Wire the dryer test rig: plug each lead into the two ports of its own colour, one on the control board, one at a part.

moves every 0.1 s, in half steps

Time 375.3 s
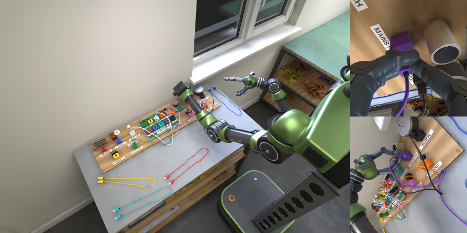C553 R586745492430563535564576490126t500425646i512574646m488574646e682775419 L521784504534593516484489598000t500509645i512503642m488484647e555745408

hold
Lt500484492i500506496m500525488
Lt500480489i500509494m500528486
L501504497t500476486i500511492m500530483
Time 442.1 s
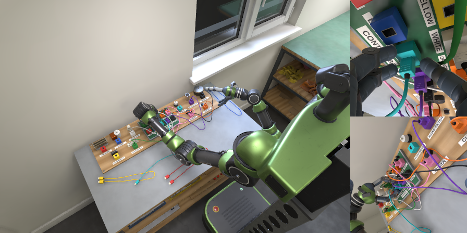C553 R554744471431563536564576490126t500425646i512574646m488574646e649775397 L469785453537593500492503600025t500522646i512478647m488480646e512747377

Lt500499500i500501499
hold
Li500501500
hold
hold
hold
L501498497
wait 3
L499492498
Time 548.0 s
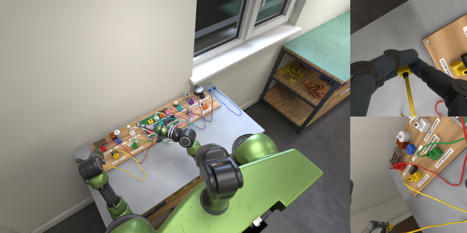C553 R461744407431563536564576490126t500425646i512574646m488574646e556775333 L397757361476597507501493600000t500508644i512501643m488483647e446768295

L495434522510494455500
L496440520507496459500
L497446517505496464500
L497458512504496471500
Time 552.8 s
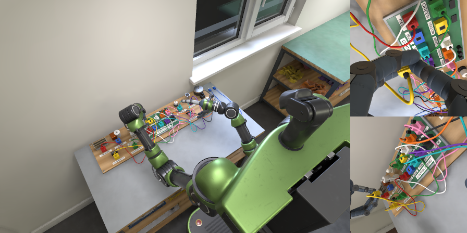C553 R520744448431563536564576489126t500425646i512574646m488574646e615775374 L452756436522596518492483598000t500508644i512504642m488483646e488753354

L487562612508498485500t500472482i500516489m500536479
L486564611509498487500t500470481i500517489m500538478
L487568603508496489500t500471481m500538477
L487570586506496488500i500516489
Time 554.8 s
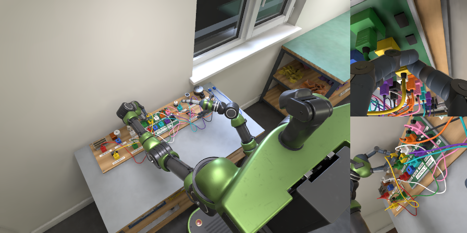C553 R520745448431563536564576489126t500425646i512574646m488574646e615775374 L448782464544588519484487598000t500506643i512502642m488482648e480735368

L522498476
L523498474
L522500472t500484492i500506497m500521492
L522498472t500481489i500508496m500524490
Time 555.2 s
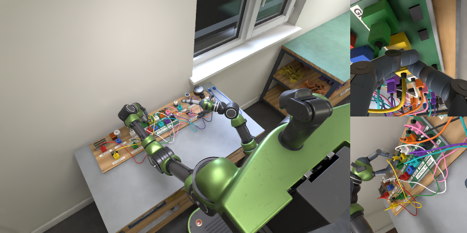C553 R520745448431563536564576489126t500425646i512574646m488574646e615775374 L451782460543588519484487598000t500506643i512503642m488482648e483741364

L520500473t500477486i500510494m500527488
L513498485t500474483i500512492m500530486
L502496499t500472480i500514490m500533484
L494494510t500469477i500517488m500536481
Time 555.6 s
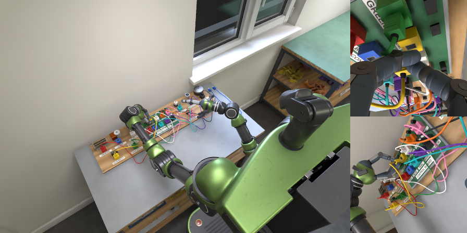C553 R520744448431563536564576489126t500425646i512574646m488574646e615775374 L453781458544588519484487598000t500505642i512505641m488481648e485745362

L491494513t500470478i500516489
L492494511t500475483i500513492m500532484
L494496507t500480488i500509495m500528487
L495496503i500508495
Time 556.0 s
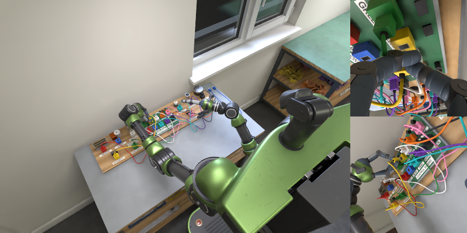C553 R520744448431563536564576489126t500425646i512574646m488574646e615775374 L452781460544588519484487598000t500504641i512505641m488481648e484742364

Lt500477485i500511493m500531485
Lt500474482i500514491m500534483
Lt500471479i500517489m500536481
hold
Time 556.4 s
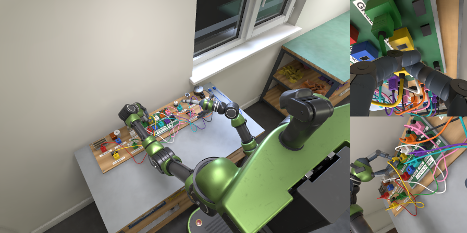C553 R520744448431563536564576489126t500425646i512574646m488574646e615775374 L452781460544588519484487598000t500504641i512505641m488481648e483741364

hold
L498502501495504498500
L499504503488510494500
L497504504483514492500
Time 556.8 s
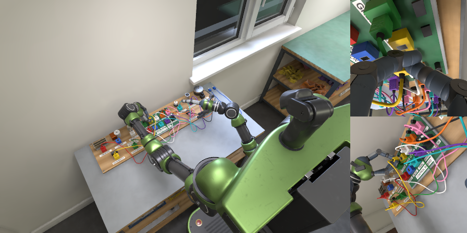C553 R520744448431563536564576489126t500425646i512574646m488574646e615775374 L452781460546588514487491599000t500504641i512506641m488481648e482739366

L497504504483516492500
L498506501489512496500
L499508498
L500510496
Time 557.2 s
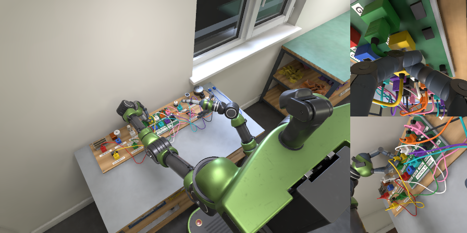C553 R520745448431563536564576489126t500425646i512574646m488574646e615775374 L452783461548587505493498600000t500504641i512506640m488481648e479729371

L498510496
L498510496500500500500
L498510496
hold
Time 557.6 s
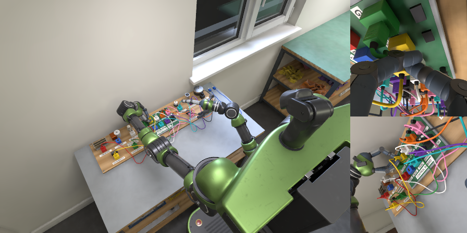C553 R520744448431563536564576489126t500425646i512574646m488574646e615775374 L452783461548587505493498600000t500503641i512506640m488481648e478728372

L500508496
hold
hold
L500510496501500497500
L499512494505500496500
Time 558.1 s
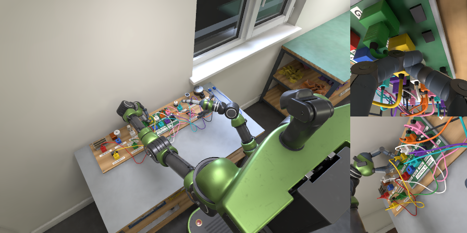C553 R520744448431563536564576489126t500425646i512574646m488574646e615775374 L452784461549587505493498600000t500503641i512506640m488481648e478728372

L499514494505500497500
L503514496501500506500
L505514497495500513500
L506516499491500518500
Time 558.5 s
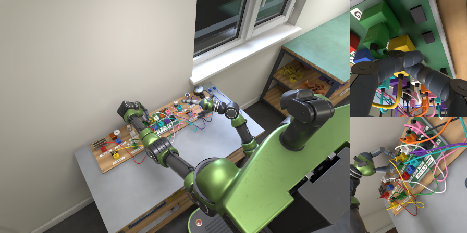C553 R520744447431563536564576489126t500425646i512574646m488574646e615775374 L452784461546589505493498600000t500503641i512507640m488480648e479729372

L506516499492500515500
L504516498495500509500
L500518496503500496500
L497518493511500486500
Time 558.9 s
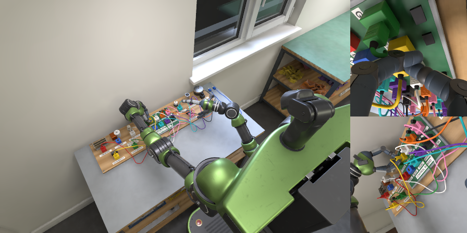C553 R520744448431563536564576489126t500425646i512574646m488574646e615775374 L452784461543590504493499600000t500503640i512507640m488480648e480730372

L494518492514500478500
L494518492514500478500
L497518493510500484500
L499518494506498495500
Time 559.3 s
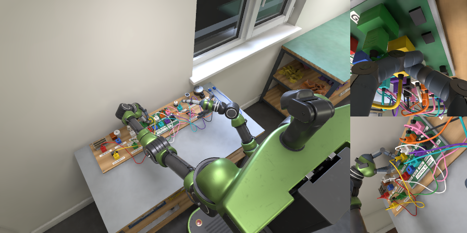C553 R520744448431563536564576489126t500425646i512574646m488574646e615775374 L451785461553585509493493600000t500503641i512507640m488480648e477727371

L503516496499498507500
L506516499489500519500
L510516502483500526500
L510516502482500526500
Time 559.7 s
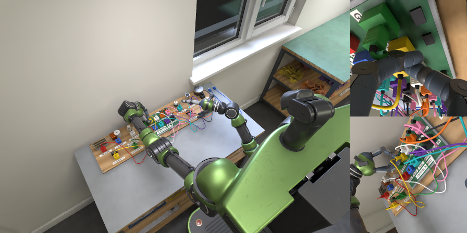C553 R520744447431563536564576489126t500425646i512574646m488574646e615775374 L452785461544590504494499600000t500502640i512507640m488480648e479729372

L507518501487498519500
L504520498494500510500
L500520496504500498500
L499516494508500489500
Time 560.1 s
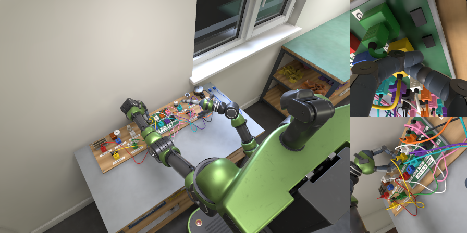C553 R520744448431563536564576489126t500425646i512574646m488574646e615775374 L452785461540592501494501600000t500502640i512507640m488480648e481730373

L497516493509500487500
L499516494
L500516496
hold
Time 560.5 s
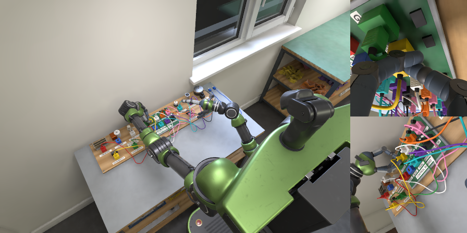C553 R520744448431563536564576489126t500425646i512574646m488574646e615775374 L452785461544590504494499600000t500502640i512507640m488480648e480729372

hold
hold
L503510496494500510500
L504508498486500522500
L504506498481500531500
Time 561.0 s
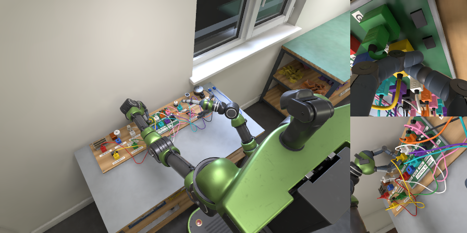C553 R520744448431563536564576489126t500425646i512574646m488574646e615775374 L452785461538593499494503600000t500502640i512507640m488480648e481730373

L505504497479498534500
L504504498479498534500
L504504498480498532500t500474481i500513491m500537482
L503504496486500522500t500482489i500505496m500530487
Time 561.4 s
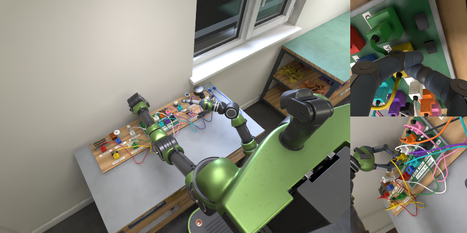C553 R520744448431563536564576489126t500425646i512574646m488574646e615775374 L452785461520597488491514599000t500502640i512507640m488480648e486731376

Lt500501500i500488503m500514495
Lt500515504i500476506m500503498
Lt500518505i500477506m500502498
Li500476507
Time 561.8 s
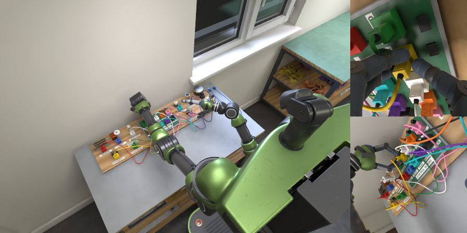C553 R520744448431563536564576489126t500425646i512574646m488574646e615775374 L452786461517598486491515598014t500516644i512489645m488480647e488731376

Lt500508502i500483504
Lt500502501i500487503m500503500
Li500490502m500504499
Lm500505499
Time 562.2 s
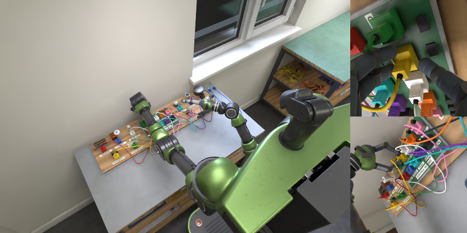C553 R520744448431563536564576489126t500425646i512574646m488574646e615775374 L452786461517598486491515598024t500520646i512478647m488479647e488731376

hold
L498498496i500497500m500505499
Li500499500m500505499
L499496494m500506499
L501496493i500501500
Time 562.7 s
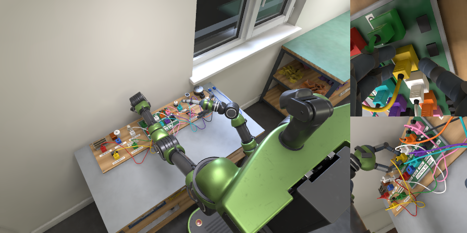C553 R520744448431563536564576489126t500425646i512574646m488574646e615775374 L452786461517598486491515598024t500520646i512477647m488480647e488731376

L501494493i500501500
L501494493i500501500
L502492495i500501500
L504492494
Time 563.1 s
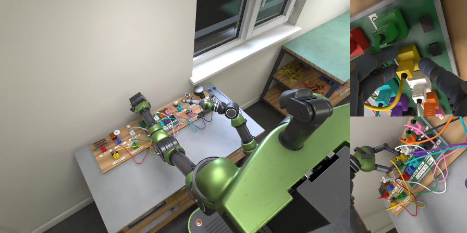C553 R520744448431563536564576489126t500425646i512574646m488574646e615775374 L452786460517598486491515598021t500520646i512480647m488483646e488733375

hold
Li500500499
Lm500501500
Lm500500499
Lm500499500
Li500499501m500498500
Li500498501m500498501
hold
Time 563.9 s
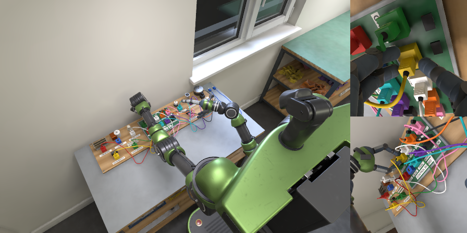C553 R520744448431563536564576489126t500425646i512574646m488574646e615775374 L452785459517598486491515598021t500520646i512482646m488482647e488733375

hold
Lm500499500
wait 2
R509502514505498496500t500509500i500491500m500491500 L501490497t500501500i500496501m500498500
R517508532510498493500t500512500i500488500m500488500 L501482497
R530514554518494487500t500511500i500488500m500489500 L498466501
